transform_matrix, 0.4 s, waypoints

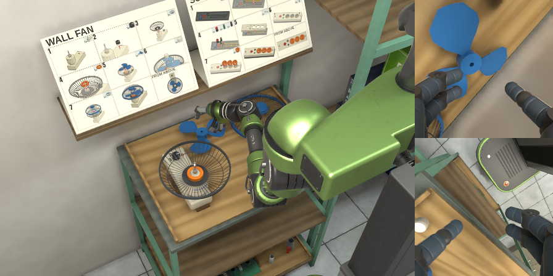R 263 -201 997, 1 22 -98, -85 52 11, 52, tips 0 -35 146, 12 34 147, -12 34 147. L 702 118 965, 50 21 -84, 63 58 52, 51, tips 0 35 145, 12 -34 147, -12 -34 147. Base. Camera -407 675 2354, 57 -29 -77, -47 -88 -1
right matrix: -0.529 -0.849 0.013 0.263 -0.826 0.518 0.221 -0.201 -0.195 0.106 -0.975 0.997; gripper: 0.052; thumb: 0.000 -0.035 0.146; index: 0.012 0.034 0.147; middle: -0.012 0.034 0.147
left matrix: -0.591 0.629 0.505 0.702 0.790 0.578 0.205 0.118 -0.162 0.520 -0.839 0.965; gripper: 0.051; thumb: 0.000 0.035 0.145; index: 0.012 -0.034 0.147; middle: -0.012 -0.034 0.147
base: 0.000 0.000 0.000

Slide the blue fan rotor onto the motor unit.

right matrix: -0.529 -0.849 0.014 0.263 -0.826 0.518 0.221 -0.201 -0.195 0.106 -0.975 0.997
left matrix: -0.418 0.862 0.287 0.727 0.909 0.396 0.134 0.122 0.002 0.316 -0.949 0.908; thumb: 0.000 0.035 0.146; middle: -0.012 -0.033 0.147
